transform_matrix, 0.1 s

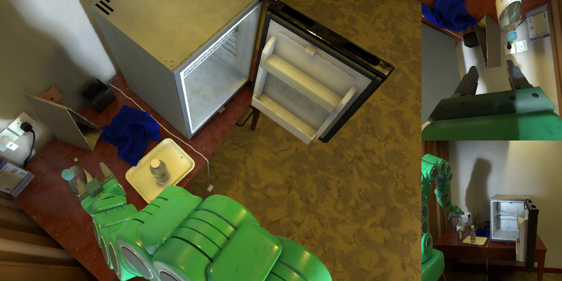R 726 -24 281, 84 -21 -50, 25 97 0, 62. Camera 327 -45 1051, 24 -30 -92, -81 -59 -2
matrix: -0.486 0.248 0.838 0.726 0.125 0.969 -0.215 -0.024 -0.865 0.000 -0.502 0.281; gripper: 0.062

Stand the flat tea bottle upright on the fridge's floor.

matrix: -0.389 0.265 0.883 0.763 0.110 0.964 -0.241 0.004 -0.915 0.003 -0.404 0.251
